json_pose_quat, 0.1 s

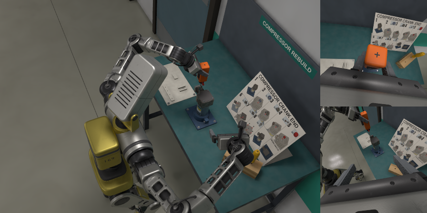R 394 -228 1252, 28 76 -59, 94 -34 0, 110. L 514 151 1181, 70 -12 -70, -17 -99 0, 42. Base. Camera -154 -715 2343, 26 52 -81, 91 -41 3
{"right": {"position": [0.394, -0.228, 1.252], "rotation": [0.260, -0.730, -0.511, -0.372], "gripper": 0.110}, "left": {"position": [0.514, 0.151, 1.181], "rotation": [0.033, 0.919, -0.079, 0.385], "gripper": 0.042}, "base": [0.000, 0.000, 0.000]}

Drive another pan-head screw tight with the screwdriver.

{"right": {"position": [0.393, -0.228, 1.253]}, "left": {"position": [0.514, 0.151, 1.174], "rotation": [0.032, 0.919, -0.079, 0.386], "gripper": 0.032}}
